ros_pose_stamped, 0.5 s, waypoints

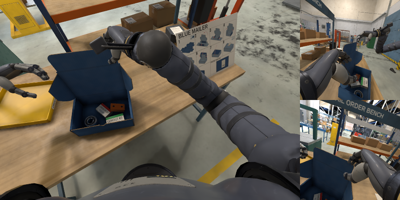R 492 96 1149, 28 50 -82, 88 19 43, 35, tips 15 22 125, 21 72 125, 4 72 125, -12 73 121, -27 75 109. L 436 354 1077, -26 -79 -56, -72 54 -43, 54, tips 15 -12 124, 21 -81 126, 4 -82 125, -12 -82 122, -28 -84 109. Base. Head -5 57. Camera 119 -6 1427, 54 -5 -84, -9 -100 0
right_pose: {position: {x: 0.4917, y: 0.0963, z: 1.1486}, orientation: {x: -0.559, y: -0.772, z: -0.301, w: 0.034}}
right_gripper: {position: 0.0351}
right_thumb: {thumb_x: 0.0154, thumb_y: 0.0217, thumb_z: 0.1247}
right_index: {index_x: 0.0210, index_y: 0.0717, index_z: 0.1251}
right_middle: {middle_x: 0.0039, middle_y: 0.0720, middle_z: 0.1251}
right_ring: {ring_x: -0.0121, ring_y: 0.0726, ring_z: 0.1212}
right_little: {little_x: -0.0273, little_y: 0.0747, little_z: 0.1089}
left_pose: {position: {x: 0.4356, y: 0.3538, z: 1.0766}, orientation: {x: 0.306, y: -0.827, z: 0.369, w: 0.293}}
left_gripper: {position: 0.0540}
left_thumb: {thumb_x: 0.0151, thumb_y: -0.0124, thumb_z: 0.1244}
left_index: {index_x: 0.0206, index_y: -0.0812, index_z: 0.1255}
left_middle: {middle_x: 0.0043, middle_y: -0.0817, middle_z: 0.1251}
left_ring: {ring_x: -0.0124, ring_y: -0.0822, ring_z: 0.1216}
left_little: {little_x: -0.0277, little_y: -0.0840, little_z: 0.1093}
base: {forward: 0.0000, left: 0.0000, turn_left: 0.000}
head: {pan: -0.087, tilt: 0.997}

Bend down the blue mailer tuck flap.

right_pose: {position: {x: 0.5118, y: 0.1707, z: 1.1699}, orientation: {x: -0.616, y: -0.747, z: -0.218, w: -0.122}}
right_gripper: {position: 0.0354}
right_thumb: {thumb_x: 0.0155, thumb_y: 0.0214, thumb_z: 0.1247}
right_index: {index_x: 0.0210, index_y: 0.0720, index_z: 0.1252}
right_middle: {middle_x: 0.0039, middle_y: 0.0719, middle_z: 0.1251}
right_ring: {ring_x: -0.0121, ring_y: 0.0732, ring_z: 0.1213}
right_little: {little_x: -0.0274, little_y: 0.0746, little_z: 0.1097}
left_pose: {position: {x: 0.4765, y: 0.3787, z: 1.0339}, orientation: {x: 0.359, y: -0.712, z: 0.467, w: 0.383}}
left_thumb: {thumb_x: 0.0152, thumb_y: -0.0120, thumb_z: 0.1244}
left_index: {index_x: 0.0206, index_y: -0.0810, index_z: 0.1255}
left_middle: {middle_x: 0.0042, middle_y: -0.0815, middle_z: 0.1251}
left_ring: {ring_x: -0.0124, ring_y: -0.0825, ring_z: 0.1216}
left_little: {little_x: -0.0277, little_y: -0.0839, little_z: 0.1090}
